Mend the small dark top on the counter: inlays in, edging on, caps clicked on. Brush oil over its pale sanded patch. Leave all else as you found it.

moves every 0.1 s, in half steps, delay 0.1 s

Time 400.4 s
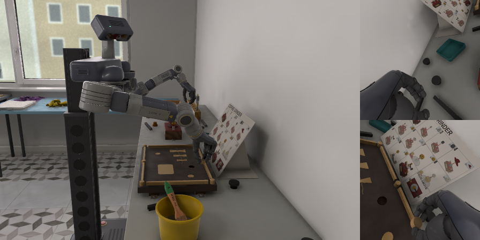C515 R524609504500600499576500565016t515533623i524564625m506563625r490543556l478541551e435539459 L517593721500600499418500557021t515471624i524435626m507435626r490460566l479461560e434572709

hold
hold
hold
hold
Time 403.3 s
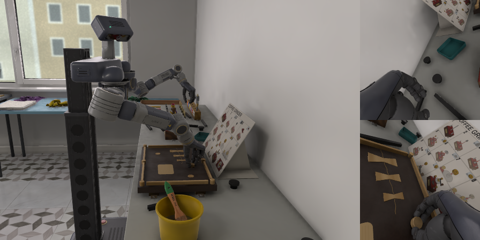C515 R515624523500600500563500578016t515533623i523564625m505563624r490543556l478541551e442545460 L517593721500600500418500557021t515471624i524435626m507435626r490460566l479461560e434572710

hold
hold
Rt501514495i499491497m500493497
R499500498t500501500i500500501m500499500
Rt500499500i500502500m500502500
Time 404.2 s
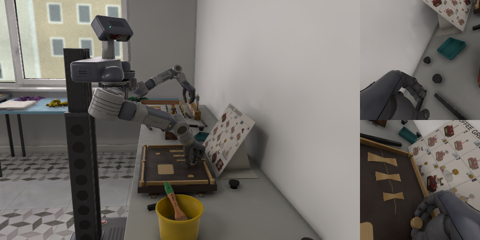C515 R515624523500600500563500578024t514529624i523568625m505567625r490543556l478541551e442545460 L517593721500600500418500557021t515471624i524435626m507435626r490460566l479461560e434572710

Rt501492501i501506500r500499503l501498505
Rr500497504l500499503
R499498498t501496501i500501500r500498504l500500502
R499492498i500497500r500498504l500500502
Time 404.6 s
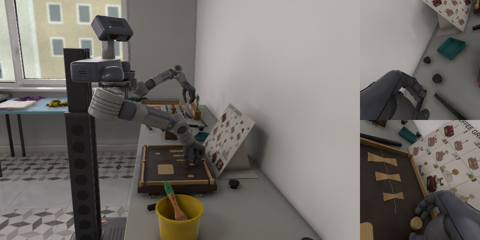C515 R515624523500600500563500578037t515521624i524574625m506570625r490540562l478539556e442545460 L517593721500600500418500557021t515471624i524435626m507435626r490460566l479461560e434572710

R500484500t500504500i500496500m500497500r500500504l501500504
R504480502t500506500i500495500m500496501
R508484505t500506500i500495500m500496501
R506492503t500505500i500495500m500495500
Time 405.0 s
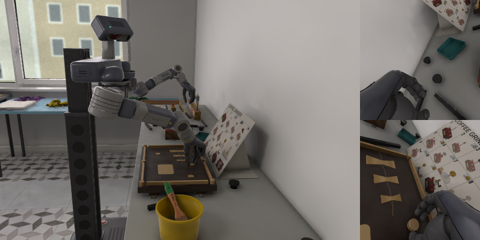C515 R516620524500600500563500578028t515525625i524569625m506567626r490540566l479539559e443543460 L517593721500600500418500557021t515471624i524435626m507435626r490460566l479461560e434572710

Rt500505500i500495500m500494500
Rt500505500i500495500m500494500
Rt500505500i500495500m500495500
Rt499505500i500495500m500494500
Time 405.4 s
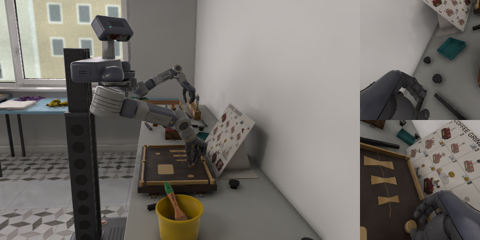C515 R517620524500600500563500578016t516530625i524563625m506560626r490540566l479539559e443543460 L517593721500600500418500557021t515471624i524435626m507435626r490460566l479461560e434572710

Rt499505500i500495500m500494500
Rt500505500i500495500m500494500
Rt500506500i500495500m500495500
Rt500506500i500495500
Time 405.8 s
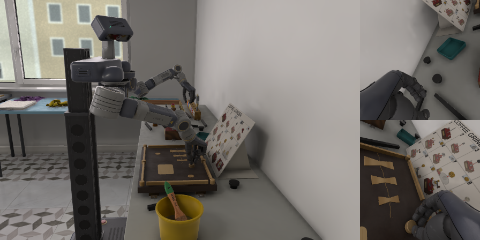C515 R517620524500600500563500578002t515537625i524556626m506552626r490540566l479539559e443543460 L517593721500600500418500557021t515471624i524435626m507435626r490460566l479461560e434572710

R498502501t500506500i500494500
R498504501t500505498i499497499m500497498
R497508499t501507497i499496498m500496498r500500497l500500498e508498502
R498512497t500504498i499498499m500498499
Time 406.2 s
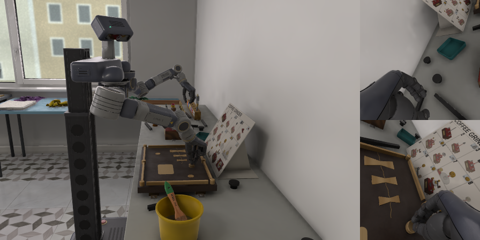C515 R517621524500600500563500578000t515542624i523551625m506550625r490540565l479539559e443543460 L517593721500600500418500557021t515471624i524435626m507435626r490460566l479461560e434572710

R498516497t500505499m500498499r500500497l500500497
R496522498t500506498i499497499m500494498r500500497
R495524496m500497498l501501498
R494524494r500501498l501501498
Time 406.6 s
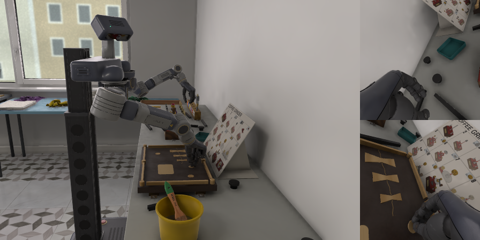C515 R517624524500600500563500578000t515543624i523551625m507550625r490540562l479539556e444545460 L517593721500600500418500557021t515471624i524435626m507435626r490460566l479461560e434572710

R496532493m499495498r500501498
R496534493l500501498
Rr499501498
hold
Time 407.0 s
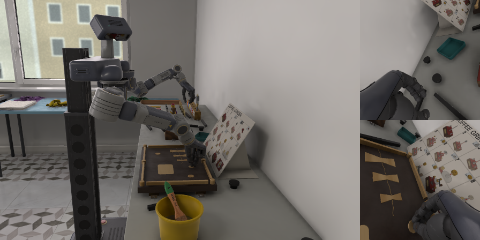C515 R517624524501600500563499578000t515543624i523552625m506550625r490541559l479541553e444546460 L517593721500600500418500557021t515471624i524435626m507435626r490460566l479461560e434572709

hold
hold
R499502498
R498470513500496500500e504472502
R488458558501482497500t500500499i500502500m500502500r500500501l500500501
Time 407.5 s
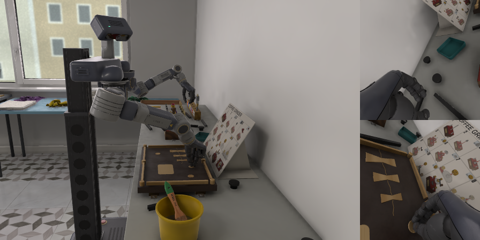C515 R517623524500600500562500578000t515542624i523551625m506549625r490541558l479541553e444545460 L517593721500600500418500557021t515471624i524435626m507435626r490460566l479461560e434572710

R468466603499464498500t500490500i502513501m500513500r500500502l501499504
R462482625500456500500t500482501i501516501m501519500r500499506l500499503e583498523
R464490628501454502500i500515500m500517500e599500534
R467494629501454502500t500490500r500499505l500500502e610502549
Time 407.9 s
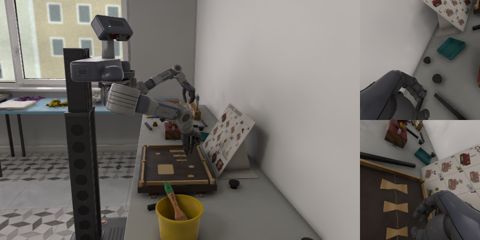C515 R511617547501600500540500592020t515529625i524565626m507564625r490540563l478540556e455541463 L517593721500600500418500557021t515471624i524435626m507435626r490460566l479461560e434572710

R467496629500454500500r500500502e613510561
R466496627502454499500r500500501e609516575
R466496627502454499500l500500501e605522587
R464498628500456500500e600522603
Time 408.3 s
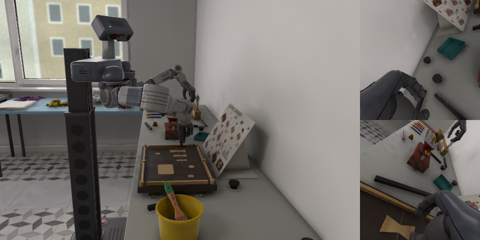C515 R504616579500600500501500600032t515523624i524570626m506570625r490540566l478540558e485543482 L517593721500600500418500557021t515471624i524435626m507435626r490460566l479461560e434572710

R466504627500456500500e590526614
R469522613501460502500e571542609
R475538591503468501500e549546594
R484544551502482499500e525542557
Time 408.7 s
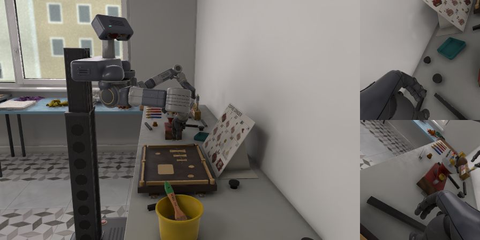C515 R498621604499600499471500596032t515523624i524570626m506570625r490540566l478540559e501551505 L517593721500600500418500557021t515471624i524435626m507435626r490460566l479461560e434572710

R493540516502494499500e508530521
R498524497
hold
R499498498
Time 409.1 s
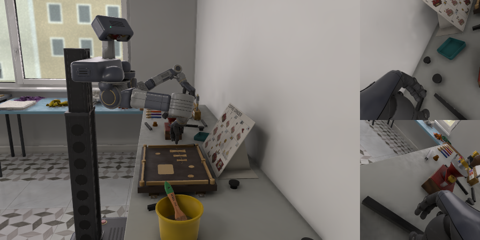C515 R497626606500600500469500595032t515523624i524570626m506570625r490540566l478540559e502555508 L517593721500600500418500557021t515471624i524435626m507435626r490460566l479461560e434572710

hold
R497502499
R496510498
R495520496
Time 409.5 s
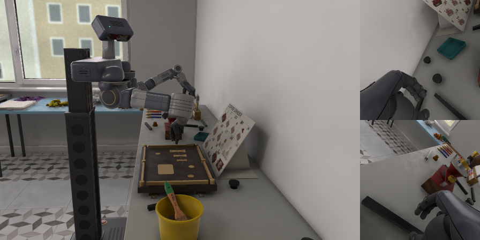C515 R497627606500600500469500595032t515523624i524570626m506570625r490540566l478540559e502555508 L517593721500600500418500557021t515471624i524435626m507435626r490460566l479461560e434572710

R497524495499500498500
R497526495t500504500i500495500m500496500l501499501
R497524499i500494500m500495500
R499520498t500504500i500494500m500495500
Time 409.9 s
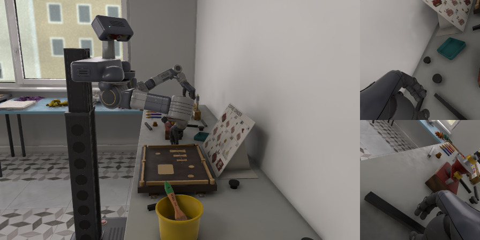C515 R497633606500600500469500595026t515526624i524566626m506567625r490540566l479539559e502559509 L517593721500600500418500557021t515471624i524435626m507435626r490460566l479461560e434572710

R499512498t500504500i500494500m500495500
Ri500494500m500495500
Rt500503500i500494500m500495500
Rt500504500i500494500m500495500
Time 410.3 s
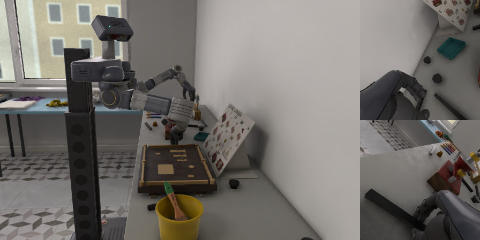C515 R497634606500600500469501595016t515529624i524560626m506562625r490540566l479539560e502560509 L517593721500600500418500557021t515471624i524435626m507435626r490460566l479461560e434572710

Ri500494500m500495500
Rt500499500i500499499m500495500
Rt500504499i499496498m500498499
Rt501513497i498493498m499496498r500500498l500501498
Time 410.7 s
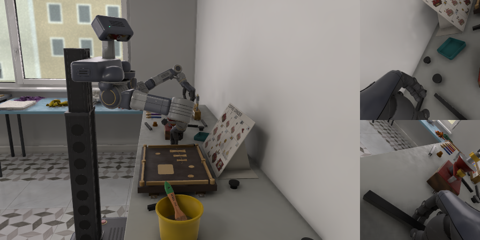C515 R497634606500600500469501595013t515529625i524556625m507557626r490540566l479539560e502560509 L517593721500600500418500557021t515471624i524435626m507435626r490460566l479461560e434572710

Rt502521494i498490497m499494496r500500497l501500497
Rt502522492i498489496m499492495r500500497l501500497
R498496497t502522492i498488495m500491495r500500497l501501498
R497478495t502521493m500490496r500500497l501500498
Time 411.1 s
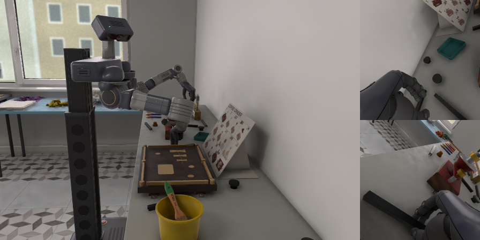C515 R497634606500600500469501595010t515532624i524556626m506557625r490540563l479539556e502560509 L517593721500600500418500557021t515471624i524435626m507435626r490460566l479461560e434572710

R497456488i497488496r500500497l500500498e497472483
R494432462500502500500r500500497l500500498e486456457
R487418434500506500500e469446428 Le502500499
R483434408500520500500r500501497l500501498e448448403
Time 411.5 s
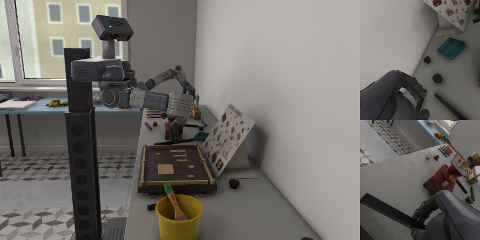C515 R496621598501600500471501596010t515531624i525555626m507557626r490540559l479540554e498550500 L517593721500600500418500557021t515471624i524435626m507435626r490460566l479461560e434572710

R482462402501532502500e433454402
R484492426501528502500e445472430
R491514457501518502500t503521492r500501499l500501499e468490465
R497514483500510500500e488500488
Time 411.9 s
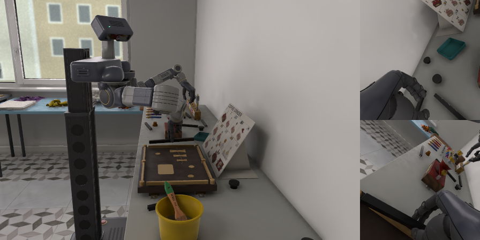C515 R493617582500600501490499599010t515531624i525555626m507557626r490541557l478541552e487544484 L517592721500600500418500557021t515471624i524435626m507435626r490460566l479461560e434572710

Re498502497
Rt504521493r499502499
hold
hold
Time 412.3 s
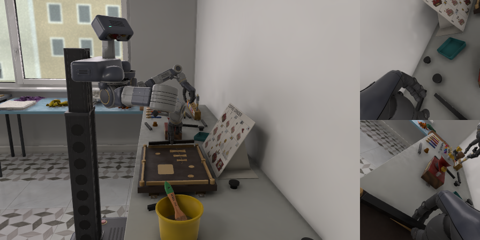C515 R493618582500600500492500600010t515531624i525555626m507557626r490543556l478542551e486544483 L517593721500600500418500557021t515471624i524435626m507435626r490460566l479461560e434572710

R498502497499508503500
R498502497499516503500
R496504498
R497506499500504500500
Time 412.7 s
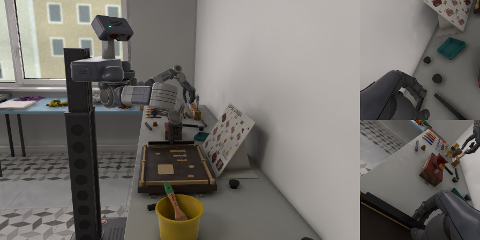C515 R493619582499600500499500600010t515531624i525555626m507557625r490543556l478542551e486542483 L517593721500600500418500557021t515471624i524435626m507435626r490460566l479461560e434572710

R497506499e504498507
R499506498
R498504497
R498504497
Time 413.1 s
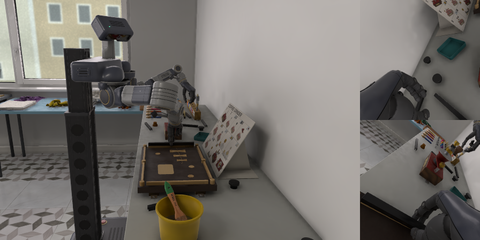C515 R492620582499600500499500600010t515531624i525555626m507557625r490543556l478542551e487542484 L517593721500600500418500557021t515471624i524435626m507435626r490460566l479461560e434572710

hold
hold
hold
R498502497501500502500t504526490i496486494m498488494
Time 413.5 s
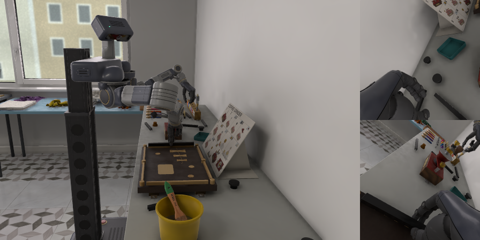C515 R492620582499600500499500600010t515531624i525555626m507557626r490543556l478542551e487542484 L517593721500600500418500557021t515471624i524435626m507435626r490460566l479461560e434572710

R498506497499500503500t504527490
R500508496499500503500
R500512496m500488494
R500514496
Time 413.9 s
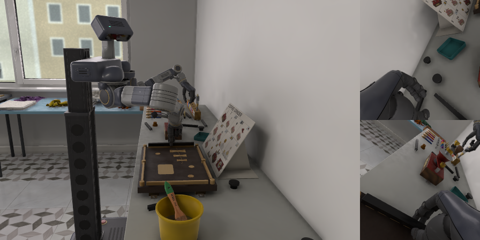C515 R492621582497600500499500600009t514532624i524555626m505556625r490543556l478542551e487543483 L517593721500600500418500557021t515471624i524435626m507435626r490460566l479461560e434572710

R500514493
hold
hold
hold
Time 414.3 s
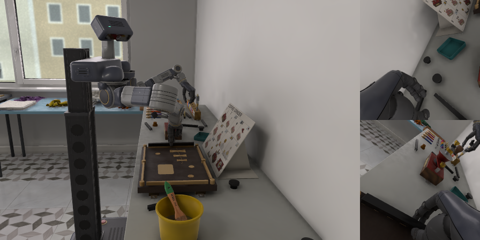C515 R492621582497600501499499600009t515532624i524555626m506556625r490543556l478542551e487544483 L517593721500600500418500557021t515471624i524435626m507435626r490460566l479461560e434572710

R500510496t503514496i499493497m500494497
R500506496t499500500i500499500m500499500
R500502496t500499500i500501500m500501500
R501500497t500498500i499502500m500502500
R499498498t500497500i499503500m500503500
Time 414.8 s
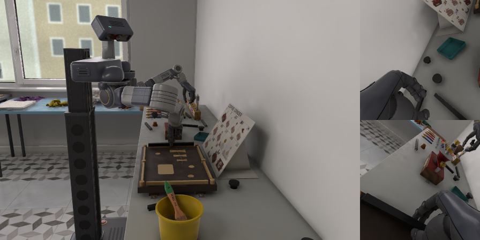C515 R492621582497600500499500600014t515529624i524557626m506559625r490543556l478542551e487544484 L517593721500600500418500557021t515471624i524435626m507435626r490460566l479461560e434572710

R499494498t500494500i500510500m500507500r500499502l500499502
R499480498t500497500i500509499r501497503l500499504
R498470497t501507500i501495499m500495500r500498510l501498508
R496478498499496498500t501508500i500493500m500495500r500499508e498488501
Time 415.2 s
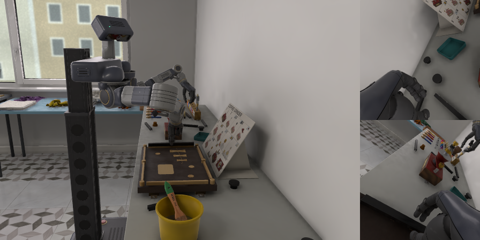C515 R493617581497600500500500600021t515527625i524564626m506563626r490540561l478540556e486542483 L517593721500600500418500557021t515471624i524435626m507435626r490460566l479461560e434572710

R496492500501494497500t500507500i500494500m500495500e502496503
R497498499501494497500t500505500i500494500m500495500e502504503
R499498498501492497500t500505500i500494500m500495500e501506497
R499498498501492497500t500505500i500493500m500494500
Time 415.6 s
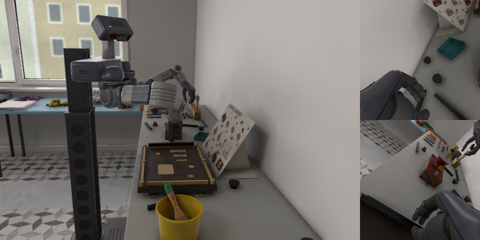C515 R492616581499600500495500600006t515535625i524556626m506556626r490540566l479539560e486541483 L517593721500600500418500557021t515471624i524435626m507435626r490460566l479461560e434572710

R496500498501494497500t500505500m500495500
R497502499t500505500
R499504498t500502499i499498499m500499499
R499506498t500506498i499497499m500497498r500500499l500500498
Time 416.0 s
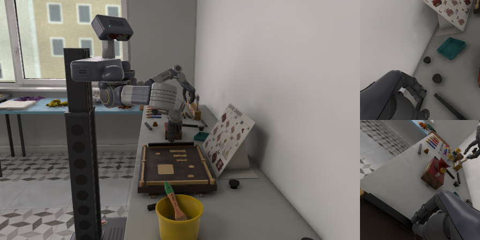C515 R492616582500600500492500600000t515540625i524551626m506551626r490540566l479539560e486542483 L517593721500600500418500557021t515471624i524435626m507435626r490460566l479461560e434572709

R499506498t500506498i499497499r500500497
R498510497t500504499i499498499l501500497
R498518497t501507498i499495498m500497499r500500497
R499526494t501507498r500500497l501501498
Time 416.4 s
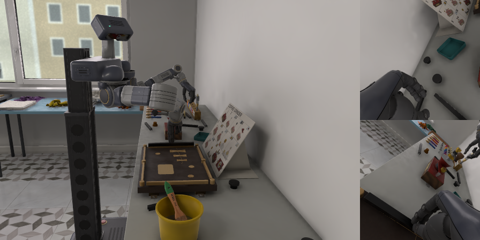C515 R492617581500600501492500600000t515540624i523549625m506550625r490540563l479539557e486543483 L517592721500600500418500557021t515471624i524435626m507435626r490460566l479461560e434572709

R499534494i499498499r500500497l500500498
R499536491l500500498
R498534489r500501498l500501498
R499532491
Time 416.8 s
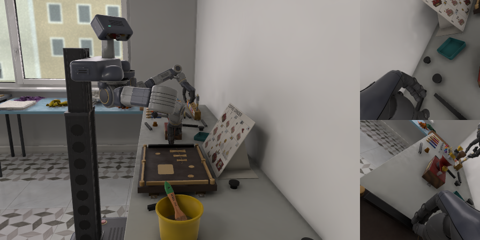C515 R492620581500600501492499600000t514541624i523549625m507549625r490540560l479540554e486545483 L517593721500600500418500557021t515471624i524435626m507435626r490460566l479461560e434572709

R501534490
Rr500501499l500500499
hold
hold
R498502497e503492505
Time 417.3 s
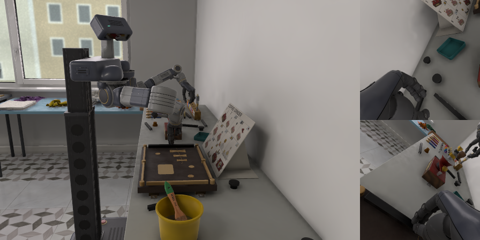C515 R492620581500600501492499600000t514541624i523549625m507549625r490542558l478541553e486545482 L517593721500600500418500557021t515471624i524435626m507435626r490460566l479461560e435572709

R499472494500504500500e492474498
R507458452503528501500t501500499i500503500m500503500r500500502l501500502e443456455
R514464394500556500500t500490500i502514502m501513501r500499504l500500503e385460412
R518478369502570499500t500483500i501518500m501517500l500499503e353476408
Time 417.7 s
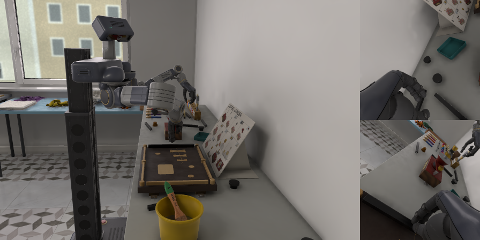C515 R494615577499600500501500600000t515541624i523551625m507551625r490542559l478541553e481540479 L518593721500600500418500557021t515471624i524435626m507435626r490460566l479461560e435572710

R520488368502572499500t500484501i500516500m499516500
R523494370498572501500r500500502l500500502
R524494372498572501500l500500502e361486473
R524494372498572501500t500499500r500500502e371494486
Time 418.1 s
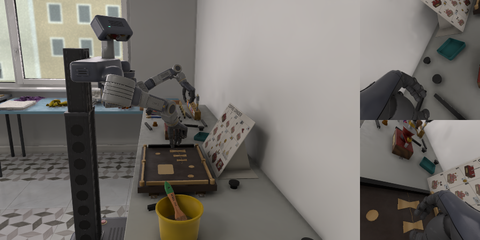C515 R498612549500600501552499585030t515524625i524570626m506569625r490541563l478540556e448533463 L517592721500600500418500557021t515471624i524435626m507435626r490460566l479461560e434572710

R523494373498570501500r500500502l501500501e392492498
R520494379498566501500l501500501e412494505
R518494392498558501500r500500502
R515496419499544498500l500499501e456510505
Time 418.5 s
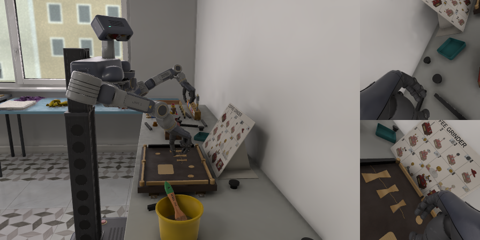C515 R503610519500600501591500542032t515523625i524570626m506570625r490541565l479540559e420532462 L517592721500600500418500557021t515471624i524435626m507435626r490460566l479461560e434572710

R509496448499528498500e473512502
R504498475498514501500
hold
hold
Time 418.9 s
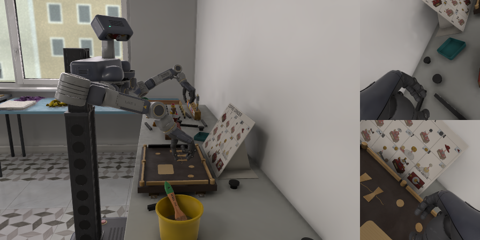C515 R505610509500600500597500525032t515523625i524570626m506570625r490541566l479539559e416534462 L517593721500600500418500557021t515471624i524435626m507435626r490460566l479461560e434572710

hold
R497500499
hold
Re492524495
Re489546493
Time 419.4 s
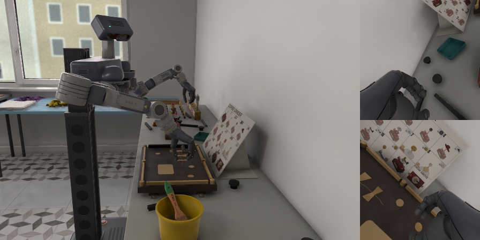C515 R505610509500600500597500525032t515523625i524570626m506570625r490541566l478539559e417534462 L517593721500600500418500557021t515471624i524435626m507435626r490460566l479461560e434572710

Re492550495
hold
hold
hold
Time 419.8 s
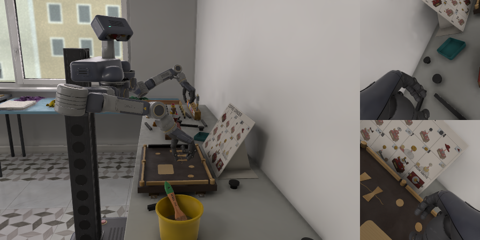C515 R505610509500600500597500525032t515523625i524571626m506570625r490541566l479539559e415542461 L517593721500600500418500557021t515471624i524435626m507435626r490460566l479461560e434572710

hold
B496507500
B489519500
B480531499
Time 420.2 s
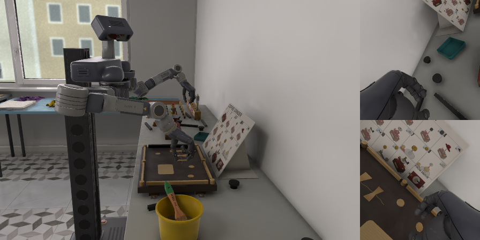C515 R504610510499600500597500525032t515523625i524571626m506570625r490541566l478539559e414542462 L517592722500600500418499557021t515471624i524435626m507435626r490460566l479461560e434572710

B474541499
B471546499
B472546500
B476540500
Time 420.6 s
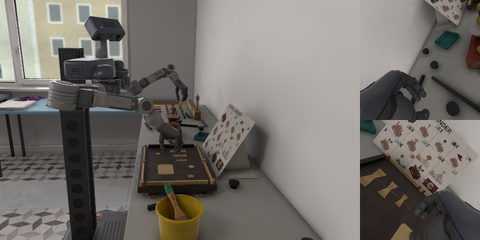C515 R488609530500600499597500525032t515523625i524571626m506570625r490541566l479539559e398542483 L501593742500600499418500557021t515471624i524435626m507435626r490460566l479461560e418572731

B482530499
B490516499
hold
hold
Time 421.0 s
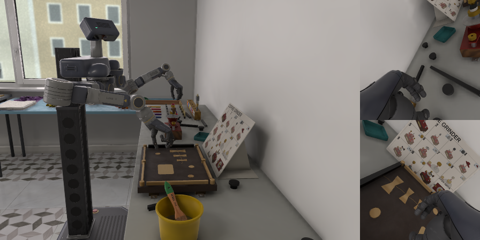C515 R482609538500600499597500525032t515523625i524571626m506570625r490541566l479539559e392542491 L495593750500600499418500557021t515471624i524435626m507435626r490460566l479461560e413572739

hold
hold
hold
hold
